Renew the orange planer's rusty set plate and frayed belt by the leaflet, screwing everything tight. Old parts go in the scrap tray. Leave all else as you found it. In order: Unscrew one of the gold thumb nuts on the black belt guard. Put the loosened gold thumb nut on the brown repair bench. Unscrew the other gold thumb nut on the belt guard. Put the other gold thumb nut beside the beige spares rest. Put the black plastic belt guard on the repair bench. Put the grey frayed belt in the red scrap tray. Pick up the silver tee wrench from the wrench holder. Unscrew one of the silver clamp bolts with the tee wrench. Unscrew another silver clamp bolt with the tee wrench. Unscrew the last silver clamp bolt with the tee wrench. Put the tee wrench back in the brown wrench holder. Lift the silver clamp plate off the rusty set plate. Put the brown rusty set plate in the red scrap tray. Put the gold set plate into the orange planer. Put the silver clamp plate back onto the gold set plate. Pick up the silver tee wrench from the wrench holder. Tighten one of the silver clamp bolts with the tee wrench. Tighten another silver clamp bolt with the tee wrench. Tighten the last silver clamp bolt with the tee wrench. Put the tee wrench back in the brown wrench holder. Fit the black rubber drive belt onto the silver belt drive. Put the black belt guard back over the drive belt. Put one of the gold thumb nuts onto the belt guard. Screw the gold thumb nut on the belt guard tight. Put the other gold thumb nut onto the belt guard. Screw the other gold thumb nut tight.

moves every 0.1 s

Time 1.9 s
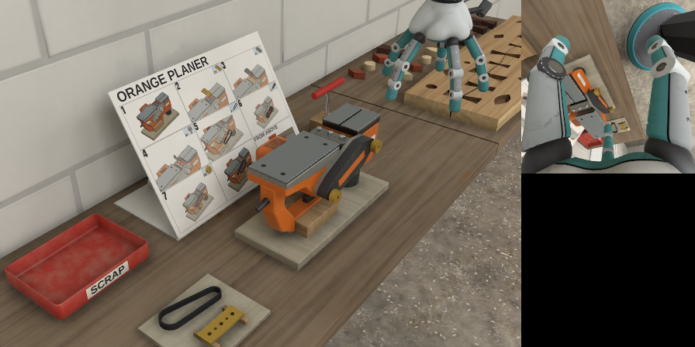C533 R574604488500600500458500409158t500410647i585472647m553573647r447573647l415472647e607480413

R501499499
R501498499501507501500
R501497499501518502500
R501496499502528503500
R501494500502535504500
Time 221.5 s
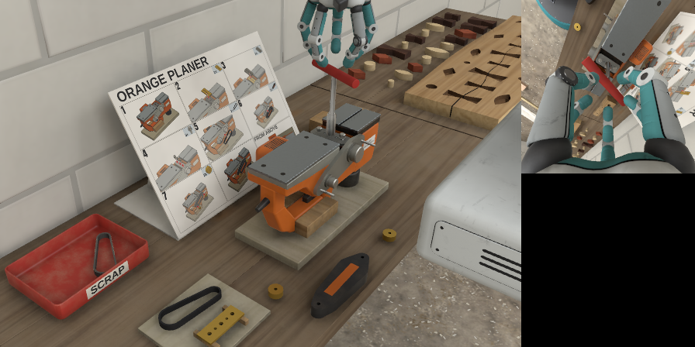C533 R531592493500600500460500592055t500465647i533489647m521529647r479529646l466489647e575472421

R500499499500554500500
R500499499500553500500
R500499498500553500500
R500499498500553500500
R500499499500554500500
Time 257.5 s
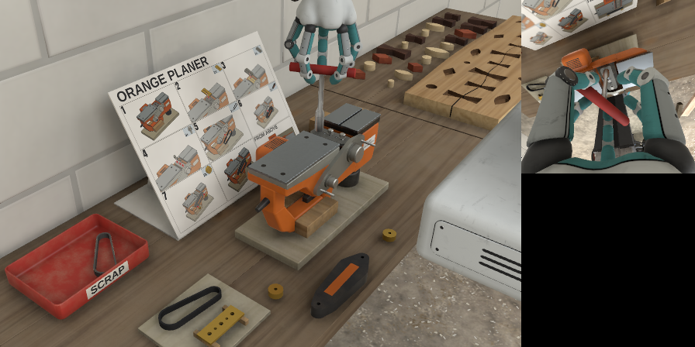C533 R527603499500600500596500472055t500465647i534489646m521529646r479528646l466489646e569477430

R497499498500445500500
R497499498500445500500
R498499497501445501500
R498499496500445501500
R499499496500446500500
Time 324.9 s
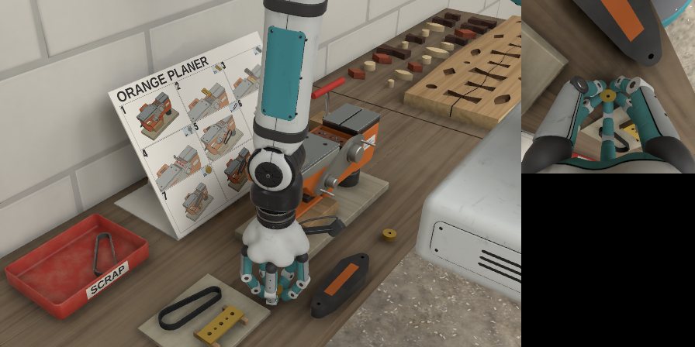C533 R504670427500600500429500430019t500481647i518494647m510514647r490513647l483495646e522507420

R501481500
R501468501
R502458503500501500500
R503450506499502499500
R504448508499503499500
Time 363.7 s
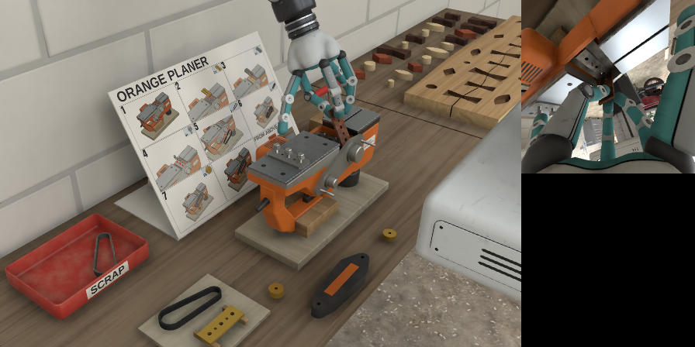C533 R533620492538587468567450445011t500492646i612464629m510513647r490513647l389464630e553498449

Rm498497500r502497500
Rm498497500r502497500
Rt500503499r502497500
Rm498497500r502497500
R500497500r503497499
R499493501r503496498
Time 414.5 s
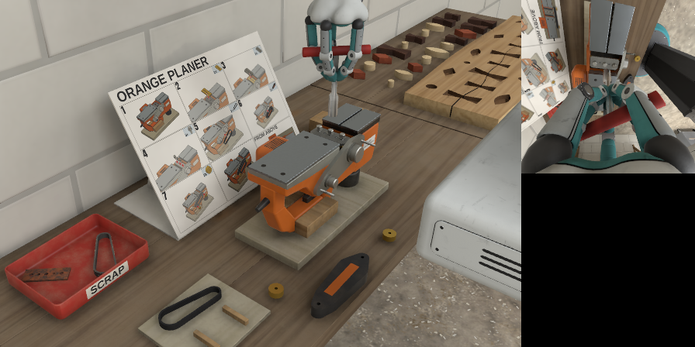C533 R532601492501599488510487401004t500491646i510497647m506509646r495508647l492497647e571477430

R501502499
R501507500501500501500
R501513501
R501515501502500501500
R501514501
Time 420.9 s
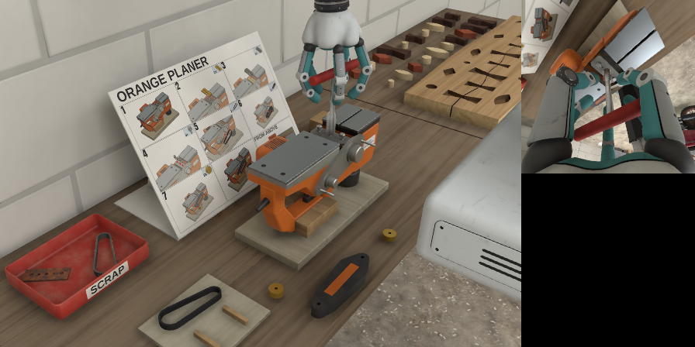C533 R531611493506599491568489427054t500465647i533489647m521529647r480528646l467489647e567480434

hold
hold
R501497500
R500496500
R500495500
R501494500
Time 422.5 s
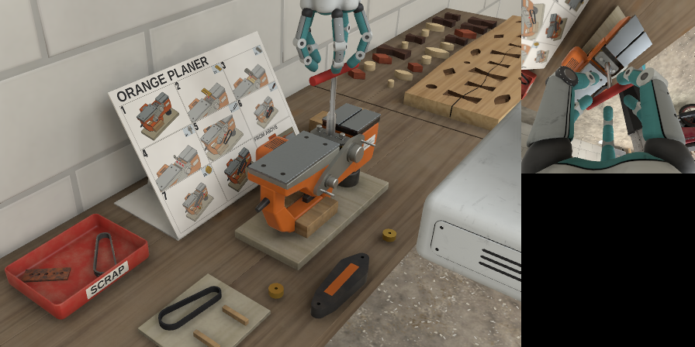C533 R530594495506599492568490428055t500465647i533489647m521529647r479528646l466489647e570476428

R500483500499486501500
R501493499499472502500
R502498499498458504500
R503499498498450505500
R503499498498448505500
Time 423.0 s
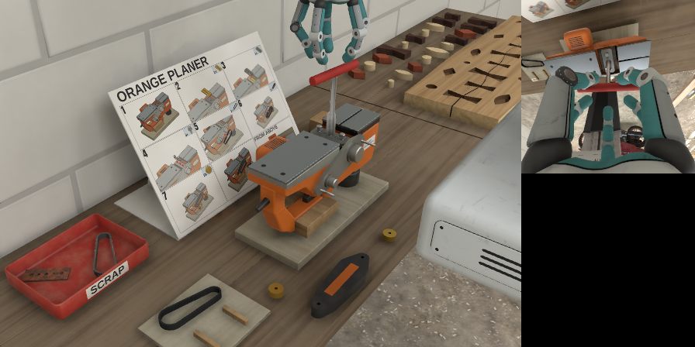C533 R530592494505600493599494486055t500465647i533489647m521529647r479528646l466489647e572475426

R502499498498448504500
R502499498498449504500
R502500498498449504500
R503500498498448504500
R502499499498448504500
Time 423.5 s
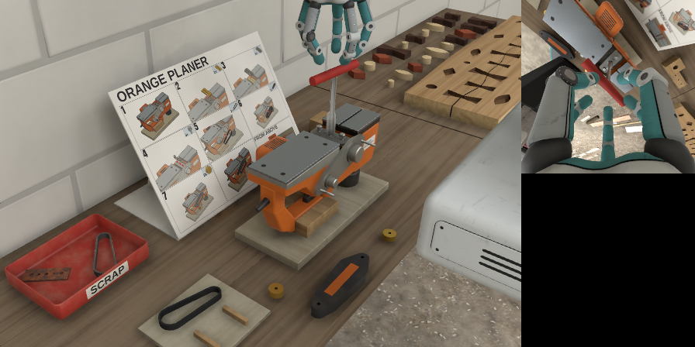C533 R531592493505600494568501573055t500465647i533489647m521529647r479528646l466489647e573474424

R502499499499449504500
R502500498499449504500
R503499497499448503500
R502499498499448503500
R502499499499448503500
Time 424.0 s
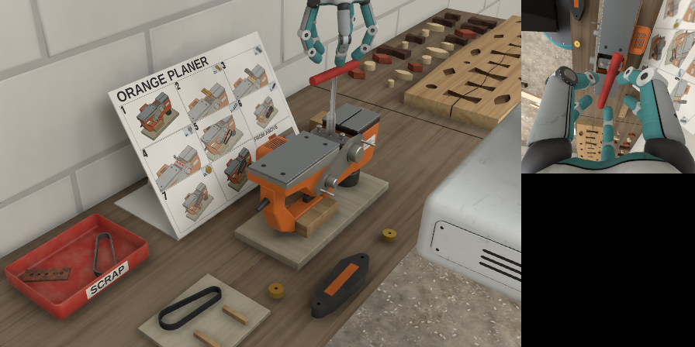C533 R531592493503600496480505598055t500465647i533489647m521529647r479528646l466489647e574473423

R502500499499449503500
R502500498499449503500
R503499497499448502500
R503499498500448502500
R502499498500448502500
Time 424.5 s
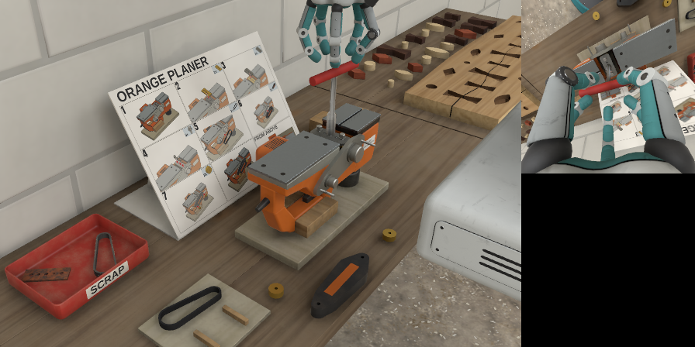C533 R532592492502600497408503539055t500465647i533489647m521529647r479528646l466489647e575473422

R502499498500448502500
R502499498500448502500
R502499498500449502500
R503500498500449501500
R503500498500448501500
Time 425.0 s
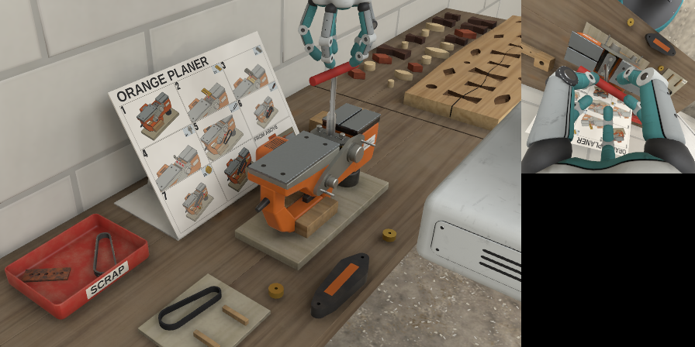C533 R533592491501600499415501448055t500465647i533489647m521529647r479528646l466489647e576472420

R502499498500448501500
R502499499500448501500
R502499498500448501500
R502499498501449501500
R502500498501451501500
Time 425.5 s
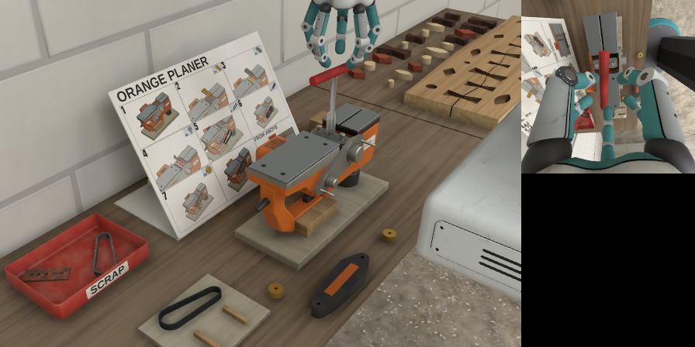C533 R533592491501600500493500400055t500465647i533489647m521529647r479528646l466489647e576471419

R502506498500467501500
R502514499
R501522500
R501526500
R501518500501500500500
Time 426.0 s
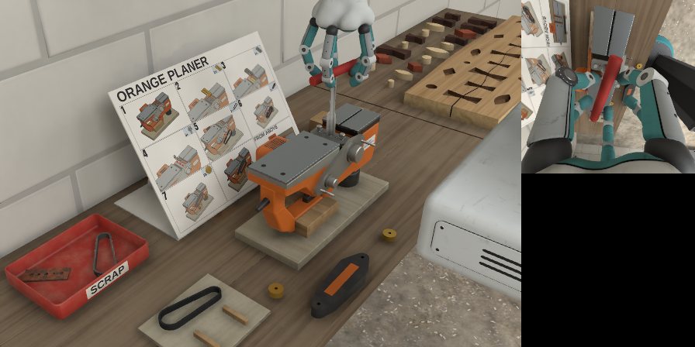C533 R533602491500600500513500401055t500465647i533489647m521529647r479528646l466489647e574473423

hold
hold
hold
R500500499500519500500
R498500498500538500500
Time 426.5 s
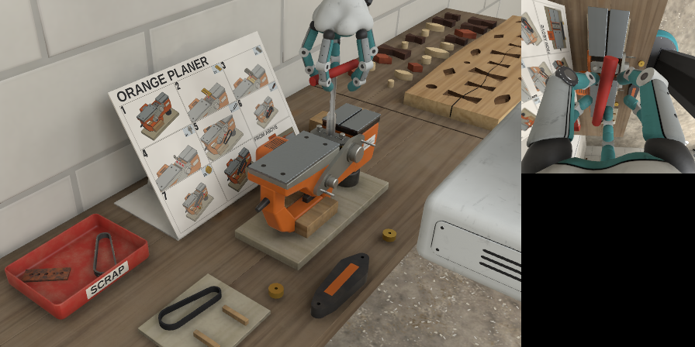C533 R533602491500600500503500400055t500465647i533489647m521529647r479528646l466489647e573474424

R498499498500547500500
R498499498500550501500
R497499499500551501500
R497499500500551500500
R497499501500552500500
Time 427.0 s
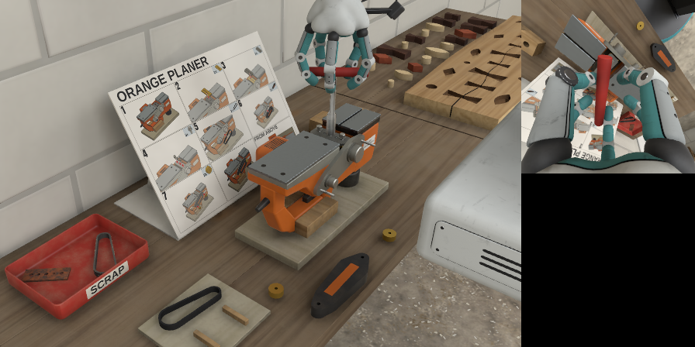C533 R531602490500600500417500444055t500465647i533489647m521529647r480528646l466489647e573474424

R498500502500553500500
R498500502500554500500
R499499503500554501500
R499499503500554501500
R500499503500554500500
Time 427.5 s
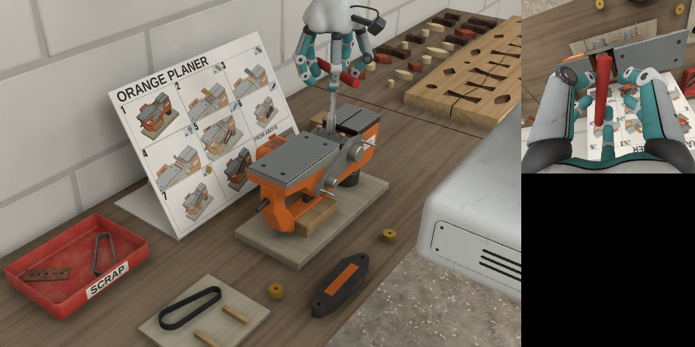C533 R529603492500600500408500539055t500465647i533489647m521529647r480528646l466489647e572475425

R501499503500553500500
R502499504500553501500
R503499504500554501500
R503499503500554500500
R504499503500554500500
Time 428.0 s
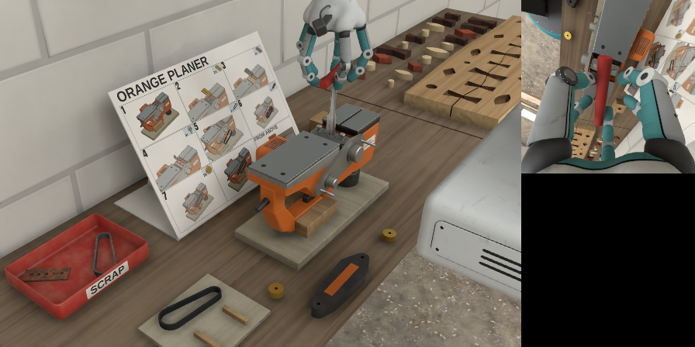C533 R530602494500600500482500598055t500465647i533489647m521529647r480529646l466489647e572475426

R504500502500554500500
R505500501500554501500
R505499500500554501500
R505499500500554500500
R505499499500553500500
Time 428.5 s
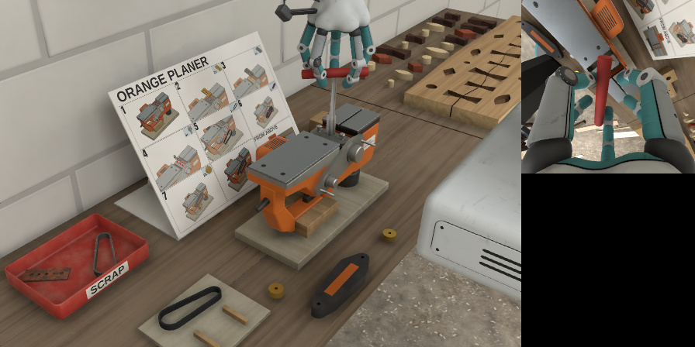C533 R532603495500600500573500568055t500465647i533489647m521529647r480529646l466489647e572475427

R505499498500553500500
R505499497500554500500
R504500497500554500500
R503500496500554500500
R503499496500554500500
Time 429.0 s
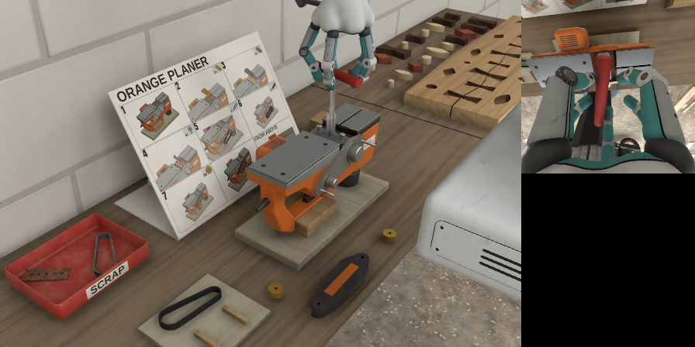C533 R534603493500600500597500476055t500465647i533489647m521529647r480529646l466489647e573475426

R502499496500551500500
R501499496500548500500
R501499496500534500500
R501499498500516500500
hold
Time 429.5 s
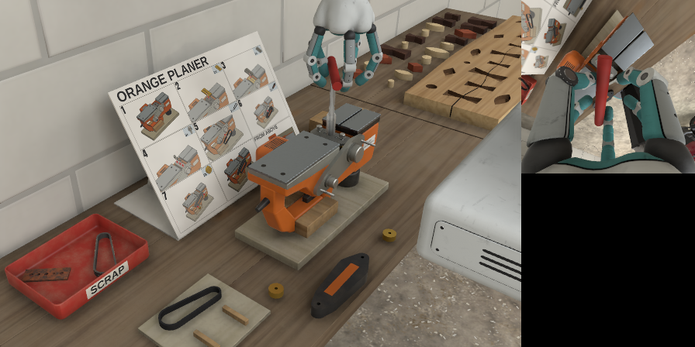C533 R534603492500600500566500425055t500465647i533489647m521529647r480529646l466489647e573474425

hold
R501496499
R501481499
R501467499501498500500
R501472500501489500500
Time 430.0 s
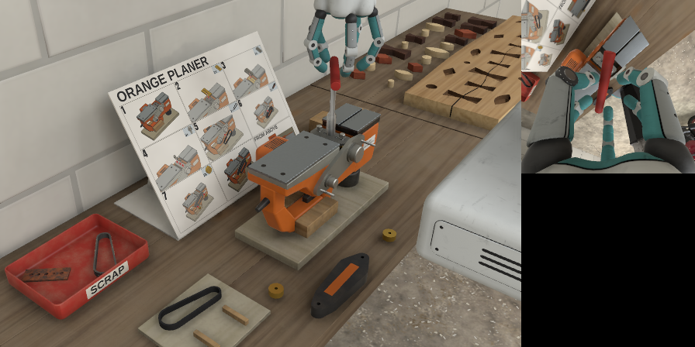C533 R534594492500600501568501427055t500465647i533489647m521529647r479528646l466489647e576472421

R500486500500477500500
R499496501499463500500
R499499500500453500500
R500500499500448500500
R500499499500446500500
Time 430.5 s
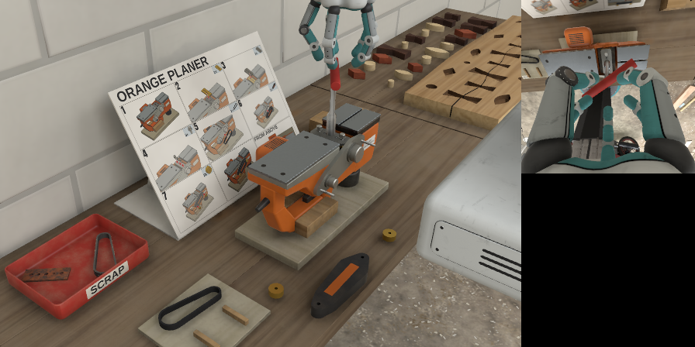C533 R533592492500600500600500496055t500465647i533489647m521529647r479528646l466489647e576471420

R500499500500446500500
R500499500500447500500
R500499500500447500500
R500499499500447500500
R500500499500447500500
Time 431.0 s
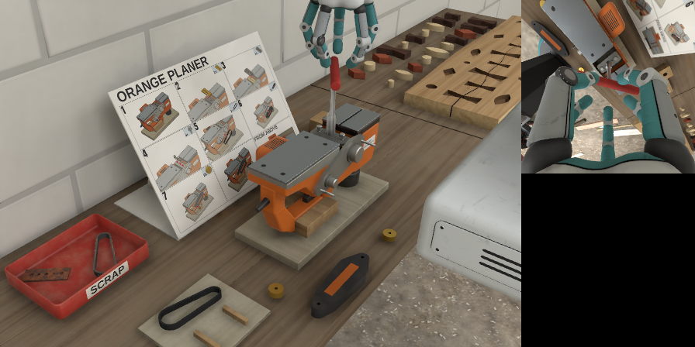C533 R533592492500600501558500581055t500465647i533489647m521529647r479528646l466489647e576472420

R500500500500446500500
R500499500500446500500
R500499500500447500500
R500499500500447500500
R500499500500447500500
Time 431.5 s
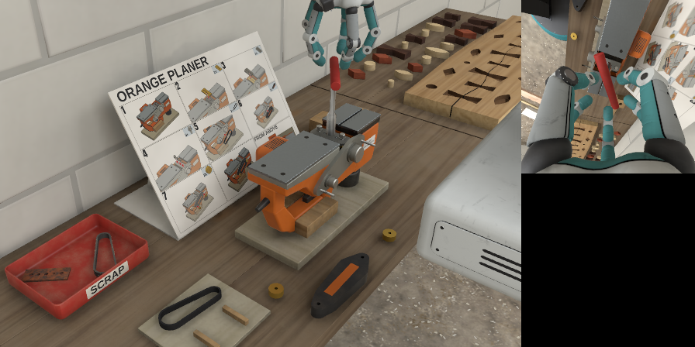C533 R532592492500600500464500593055t500465647i533489647m521529647r479528646l466489647e576472420

R499499499500447500500
R499499499500446500500
R500499500500446500500
R500499500500447500500
R500500500500447500500
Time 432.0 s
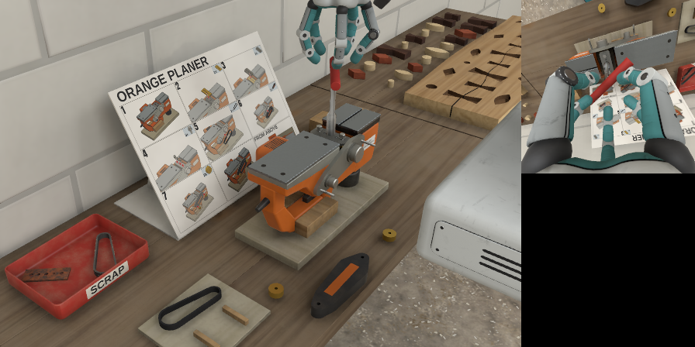C533 R531592492500600500402500521055t500465647i533489647m521529647r479528646l466489647e575472420

R500500500501447500500
R500499500501447500500
R500498499500446500500
R500499499500446500500
R500500500500447500500
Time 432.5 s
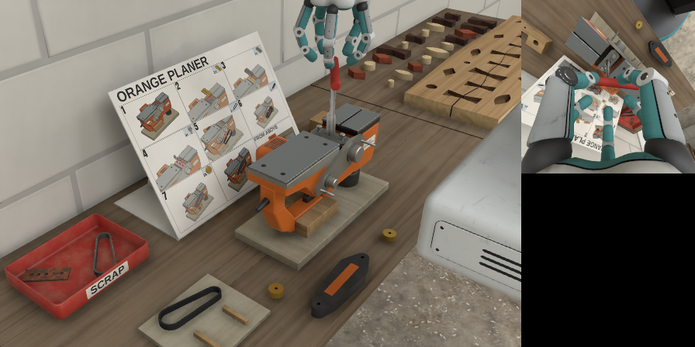C533 R530592492500600500429500430055t500465647i533489647m521529647r479528646l466489647e575472421

R500499500500447500500
R500499499500447500500
R500499499501446500500
R500499499501446500500
R500503500500457500500
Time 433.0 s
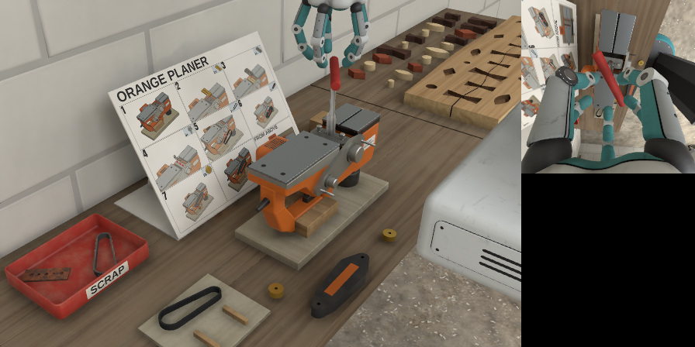C533 R530592492500600500518500402055t500465647i533489647m521529647r479528646l466489647e575472421

R500510500500478500500
R501518500500493500500
R501524499
R502523500500509500500
R502512502500527501500
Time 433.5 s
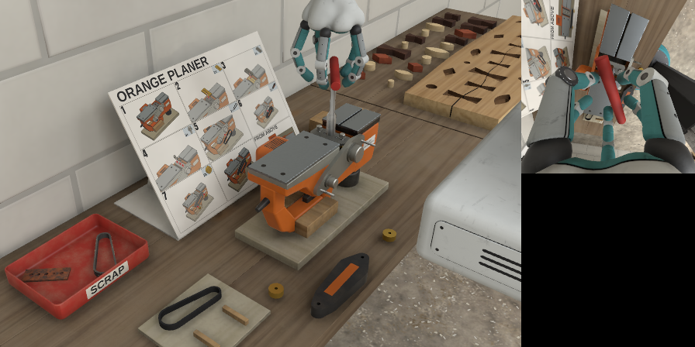C533 R529603493500600500521500402055t500465647i533489647m521529647r479528646l466489647e572475426

R502502503501543501500
R503499503501551500500
R503499502500554500500
R504499502500555500500
R505499502500555500500
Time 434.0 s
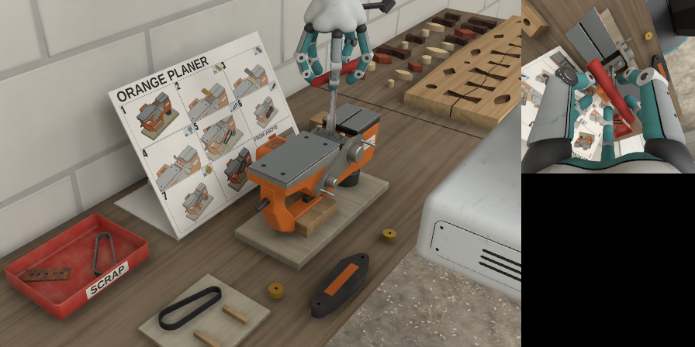C533 R531603494500600500432501427055t500465647i533489647m521529647r479528646l466489647e572475427

R505499501500555500500
R505499500500555501500
R505499499500555501500
R505499499500555500500
R505500498500554500500
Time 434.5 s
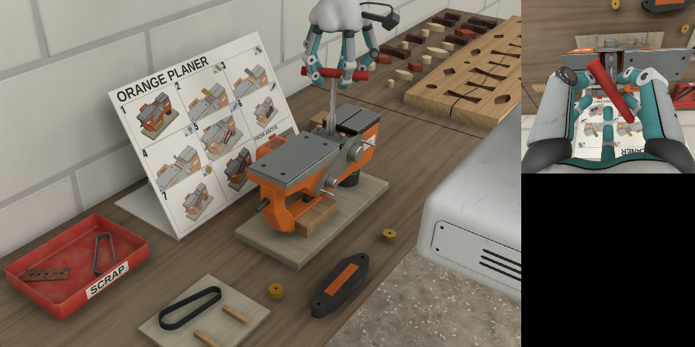C533 R533603494500600501402500520055t500465647i533489647m521529647r479528646l466489647e573475426

R504500497500553500500
R503499496500553500500
R503499496500553500500
R502499496500553501500
R502499496500553501500
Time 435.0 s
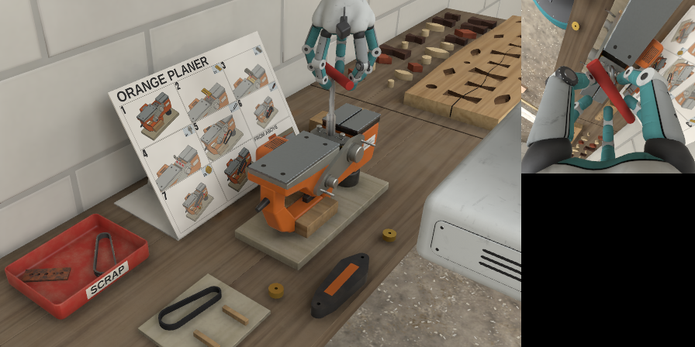C533 R534603493500600501462499592055t500465647i533489647m521529647r479528646l466489647e573474425

R501499496500552500500
R500500495500552500500
R499500495500553501500
R499499496500553501500
R498499497500552500500
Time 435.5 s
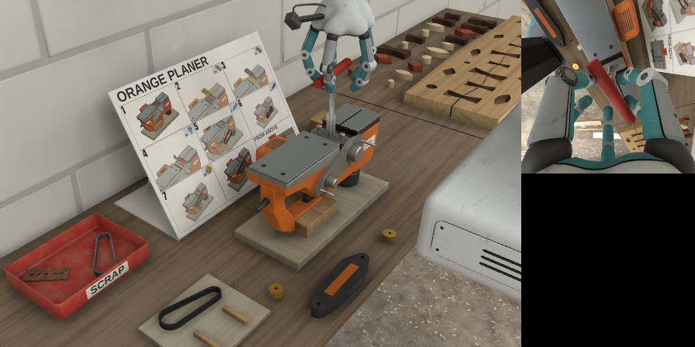C533 R533603491500600500546500589055t500465647i533489647m521529647r479528646l466489647e573474424

R497499498500552500500
R497499498500553501500
R498499499500553501500
R498499500500553500500
R497499501500552500500
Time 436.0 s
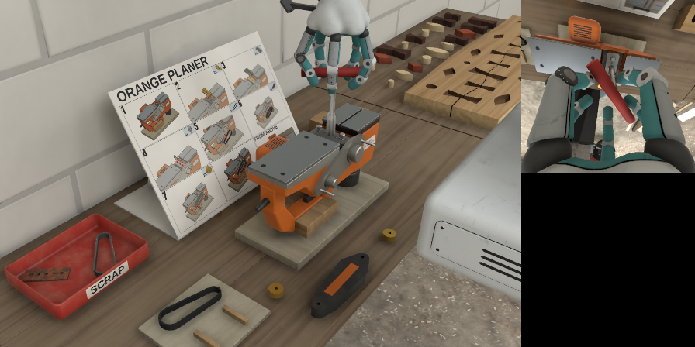C533 R531603490500600500600500502055t500465647i533489647m521529647r479528646l466489647e573474424

R497500501500552500500
R498500501500552500500
R499499502500549500500
R499499502500538501500
R500499501500520501500
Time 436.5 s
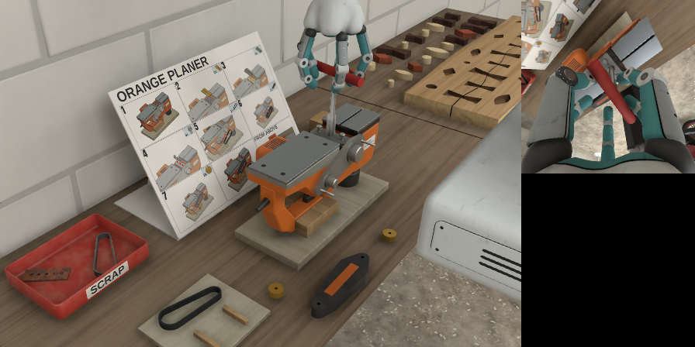C533 R530603491500600500572500431055t500465647i533489647m521529647r479528646l466489647e572475425

R501499500500506500500
hold
hold
R501481499
R501465499500498500500
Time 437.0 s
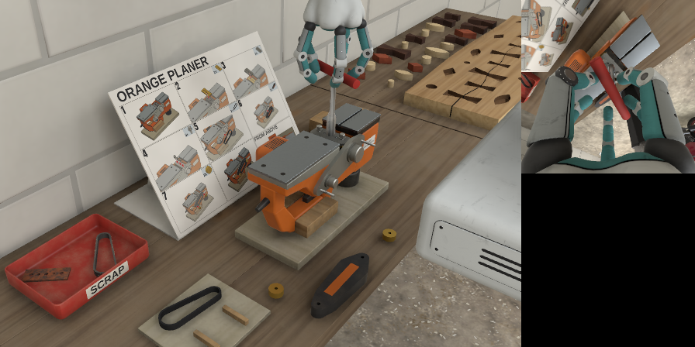C533 R529598492500600500569500427055t500465647i533489647m521529647r479528646l466489647e573474424

R502470499500489500500
R502487500500477500500
R501496501500463500500
R502499501500453500500
R503499501500448500500
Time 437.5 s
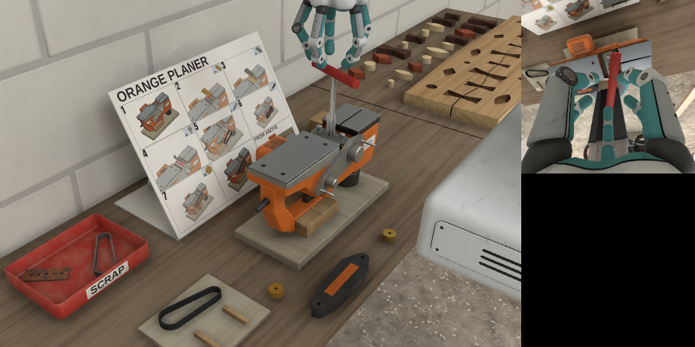C533 R530592492500600500598500479055t500465647i533489647m521529647r479528646l466489647e575472420

R503499500500447500500
R502499500500447500500
R502500500500446500500
R503500500500446500500
R503499500500447500500
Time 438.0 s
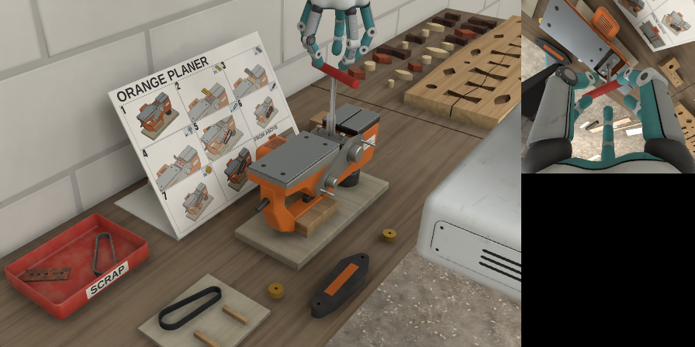C533 R531592492500600500571500571055t500465647i533489647m521529647r479528646l466489647e575472421

R503499501500447500500
R502499501500447500500
R502499500500447500500
R502499500500446500500
R503499500500446500500
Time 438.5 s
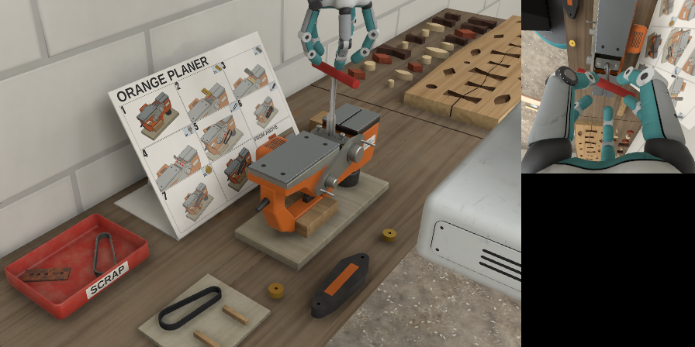C533 R531592492500600500480500598055t500465647i533489647m521529647r479528646l466489647e575472421

R503499500500447500500
R502499500500447500500
R502499500500447500500
R502500500500446500500
R503500500500446500500
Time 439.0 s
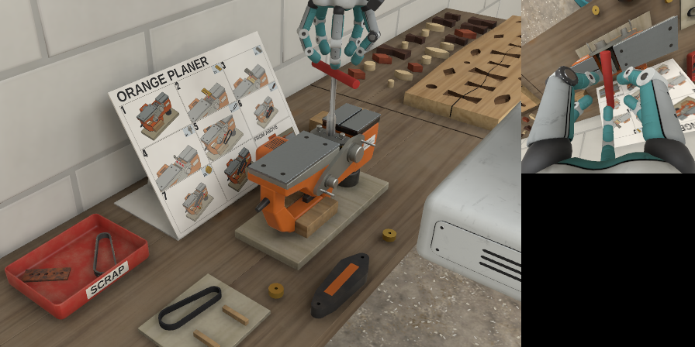C533 R532592493500600500407500537055t500465647i533489647m521529647r479528646l466489647e575472421

R503499500500447500500
R502499500500447500500
R502499500501447500500
R502499500501446500500
R502499500500446500500
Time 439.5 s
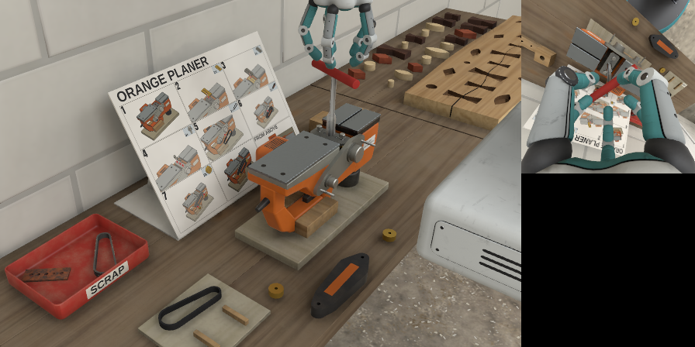C533 R533592493500600500418500443055t500465647i533489647m521529647r479528646l466489647e576472421

R503499501500447500500
R503499501500447500500
R502499500500447500500
R502499500500447500500
R503499500500446500500
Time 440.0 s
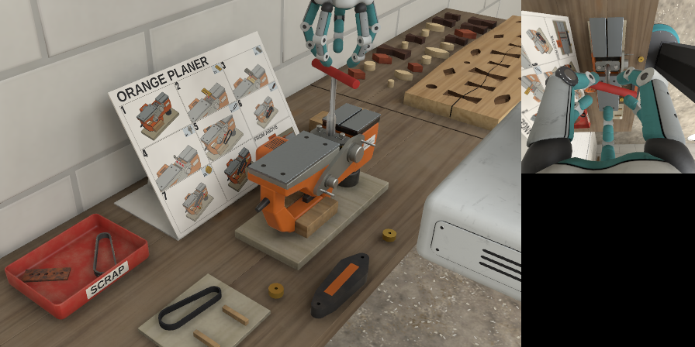C533 R533592494500600500502500400055t500465647i533489647m521529647r479528646l466489647e576472421

R503503500500456500500
R502510500500477500500
R501518500
R501525500
R501523498501509501500
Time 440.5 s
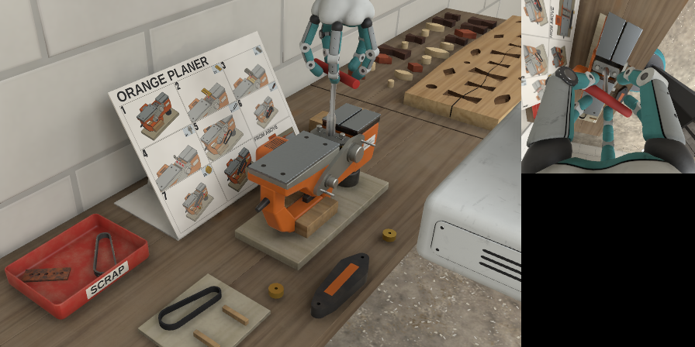C533 R533600494500600500532500405055t500465647i533489647m521529647r479528646l466489647e574474425

R502512497501527501500
R503502496500543500500
R502498496500550500500
R501499496500552500500
R500500496500553500500
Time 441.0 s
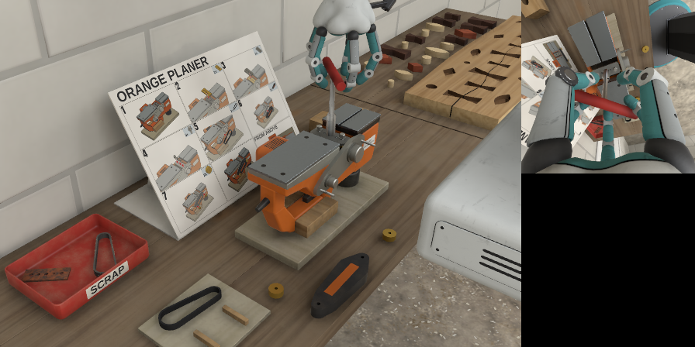C533 R534603492500600500451500413055t500465647i533489647m521529647r479528646l466489647e573474425

R499500495500553500500
R499499496500552500500
R499499496500552500500
R498499497500552500500
R497499498500552501500
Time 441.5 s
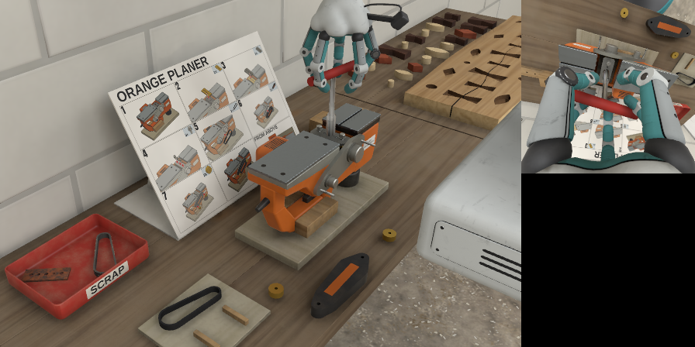C533 R533603490500600500400500490055t500465647i533489647m521529647r479528646l466489647e573474424

R497499499500553501500
R497499499500554500500
R497499500500553500500
R498499501500553500500
R498500502500553501500
